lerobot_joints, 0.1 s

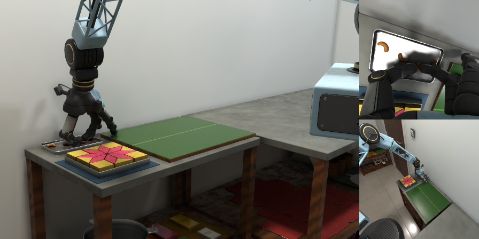R joints -15 62 -30 87 36 28 68, 856 -103 792, 19 -17 -97, -14 -98 14, 5, tips 0 -17 158, 30 107 170, 0 11 160, -30 111 168. Torso joints 535. Camera 99 906 1174, 39 -89 -24, -91 -41 2
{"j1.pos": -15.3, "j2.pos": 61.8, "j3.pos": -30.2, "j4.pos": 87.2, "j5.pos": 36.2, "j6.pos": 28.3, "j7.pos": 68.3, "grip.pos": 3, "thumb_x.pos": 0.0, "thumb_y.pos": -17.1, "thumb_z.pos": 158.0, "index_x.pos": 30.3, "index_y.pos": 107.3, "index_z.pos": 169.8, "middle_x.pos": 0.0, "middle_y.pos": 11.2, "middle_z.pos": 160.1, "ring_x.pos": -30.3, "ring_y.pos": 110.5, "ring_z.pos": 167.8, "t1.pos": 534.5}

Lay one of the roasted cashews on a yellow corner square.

{"j1.pos": -15.4, "j2.pos": 60.9, "j3.pos": -30.4, "j4.pos": 87.5, "j5.pos": 36.0, "j6.pos": 28.9, "j7.pos": 68.2, "grip.pos": 0, "thumb_x.pos": 0.0, "thumb_y.pos": -14.4, "thumb_z.pos": 156.0, "index_x.pos": 30.3, "index_y.pos": 101.3, "index_z.pos": 173.8, "middle_x.pos": 0.0, "middle_y.pos": 5.5, "middle_z.pos": 157.2, "ring_x.pos": -30.3, "ring_y.pos": 102.5, "ring_z.pos": 172.8, "t1.pos": 534.5}
